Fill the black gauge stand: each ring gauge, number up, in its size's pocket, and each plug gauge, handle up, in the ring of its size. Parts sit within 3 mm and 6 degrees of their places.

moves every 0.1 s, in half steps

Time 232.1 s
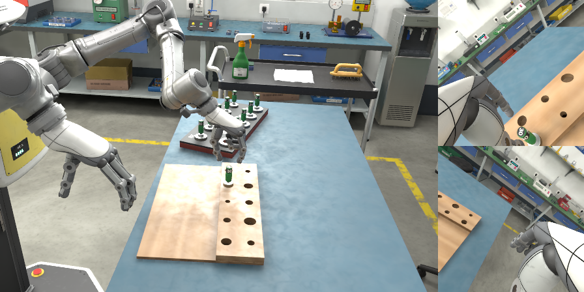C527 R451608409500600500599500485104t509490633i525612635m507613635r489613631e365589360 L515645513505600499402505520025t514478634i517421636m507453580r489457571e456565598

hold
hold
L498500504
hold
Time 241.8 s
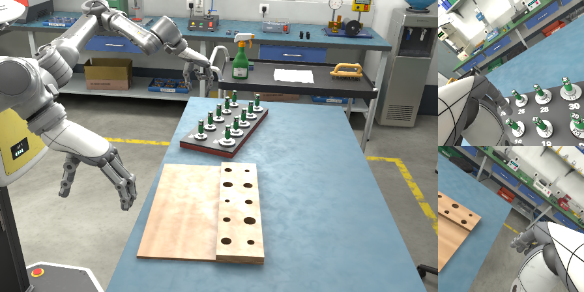C527 R451608410500600500599500485104t509490633i525612635m507613635r489613631e365589360 L487627613505600501401505486032t513483634i516416635m507453580r489457571e385577661

L457500552
L474500532e466522508
Le491514504
L497498502
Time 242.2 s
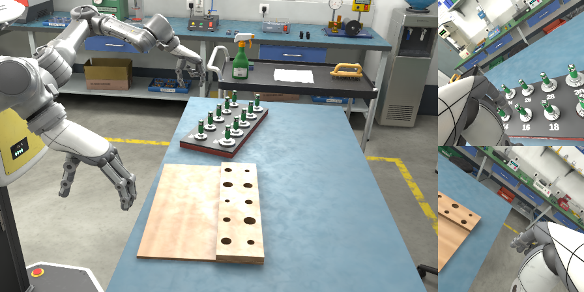C527 R451608410500600500599500485104t509490633i525612635m507613635r489613631e365589360 L481627621505600501401505486032t513483634i516416635m507453580r489457571e376582663

hold
L497498500
hold
hold
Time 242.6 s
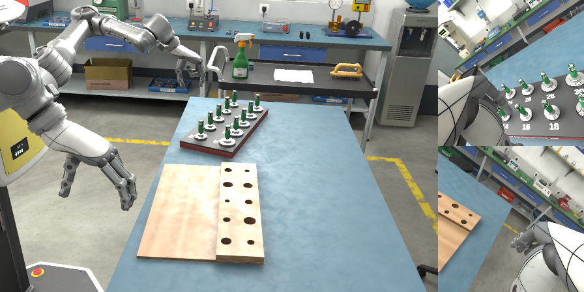C527 R451608410500600500599500485104t509490633i525612635m507613635r489613631e365589360 L481627621504600501401504486032t513483634i516416635m507453580r489457571e376582663

hold
hold
hold
hold
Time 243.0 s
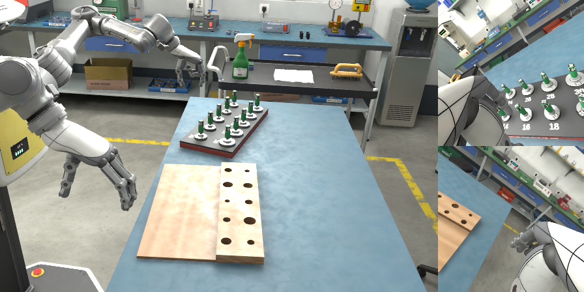C527 R451608410500600500599500485104t509490633i525612635m507613635r489613631e365589360 L481627621504600501401504486032t513483634i516416635m507453580r489457571e376582663

done
